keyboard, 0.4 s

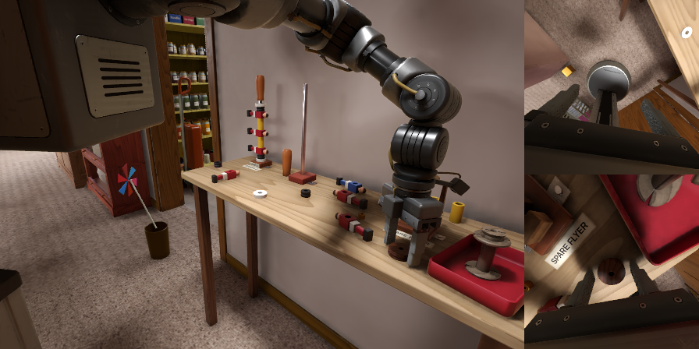R 273 325 485, 0 100 0, 20 0 -98, 63. L -323 14 624, 0 100 0, 99 0 -16, 110. Camera 1081, 0 33 95, 100 1 0

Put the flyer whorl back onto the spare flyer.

R> f2
